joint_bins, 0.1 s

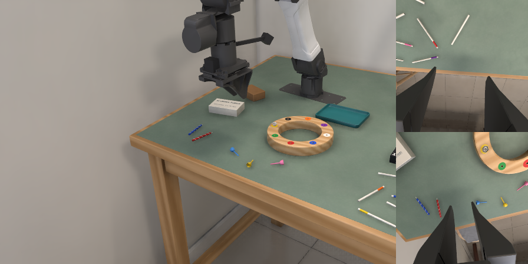R joints 1 24 75 82 90 2, 390 -290 126, -1 0 -100, 1 100 0, 28. L joints 0 23 75 80 89 -1, 398 297 127, 3 -2 -100, 3 100 -2, 75. Camera 1073 344 535, -57 -67 -48, -73 68 -9

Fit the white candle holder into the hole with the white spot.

136 108 156 111 130 143 97 128 128 128 128 128 128 255
